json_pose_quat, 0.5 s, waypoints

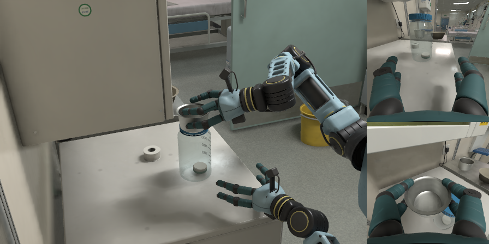R 503 -323 244, 78 -55 -32, -57 -82 1, 53, tips 19 -34 131, 19 34 131, -19 40 131, -19 -40 131. L 406 -232 65, 26 -96 -7, -97 -26 0, 112, tips 19 66 131, 19 -66 132, -19 -66 132, -19 66 131. Camera 780 525 675, -25 -85 -46, -95 30 -4
{"right": {"position": [0.503, -0.323, 0.244], "rotation": [0.180, 0.775, -0.239, 0.556], "gripper": 0.053, "thumb": [0.019, -0.034, 0.131], "index": [0.019, 0.034, 0.131], "middle": [-0.019, 0.040, 0.131], "ring": [-0.019, -0.040, 0.131]}, "left": {"position": [0.406, -0.232, 0.065], "rotation": [0.414, 0.582, -0.446, 0.540], "gripper": 0.112, "thumb": [0.019, 0.066, 0.131], "index": [0.019, -0.066, 0.132], "middle": [-0.019, -0.066, 0.132], "ring": [-0.019, 0.066, 0.131]}}

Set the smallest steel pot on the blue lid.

{"right": {"position": [0.479, -0.395, 0.237], "rotation": [0.210, 0.763, -0.278, 0.545], "thumb": [0.019, -0.035, 0.131], "index": [0.019, 0.035, 0.131], "middle": [-0.019, 0.001, 0.121], "ring": [-0.019, 0.000, 0.120]}, "left": {"position": [0.406, -0.232, 0.064], "rotation": [0.414, 0.582, -0.445, 0.540], "index": [0.019, -0.067, 0.132], "middle": [-0.019, -0.067, 0.132], "ring": [-0.019, 0.065, 0.132]}}
